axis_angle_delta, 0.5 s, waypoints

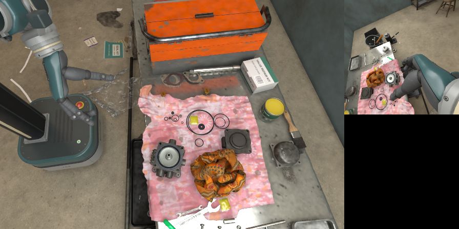R 423 -252 414, 71 -17 -69, -51 -79 -34, 91, tips 15 -12 123, 19 105 124, 4 82 122, -13 88 122, -28 96 106. Camera 553 -514 862, 8 40 -91, 99 -15 2

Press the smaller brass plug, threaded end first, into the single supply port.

position: 0.0 0.0 0.0; rotation: -0.86 -0.49 -0.11 0.1; gripper: 7.2; index: -0.3 0.0 0.0; middle: 0.2 -3.9 -4.7; ring: 0.3 -4.8 -5.2; little: 0.6 -5.8 -4.5
